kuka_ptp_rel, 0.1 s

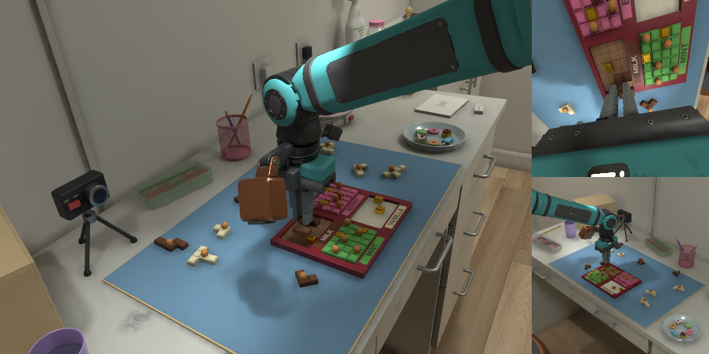R joints 8 4 111 0 66 -103, 656 -85 68, 0 0 -100, -100 -8 0, 10. Camera 261 430 527, 59 -64 -50, -77 -64 -9

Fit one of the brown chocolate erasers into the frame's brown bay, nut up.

PTP_REL {A1 -0.02, A2 0.20, A3 0.53, A4 -0.06, A5 -0.93, A6 -0.22}
GRIP(0.1)
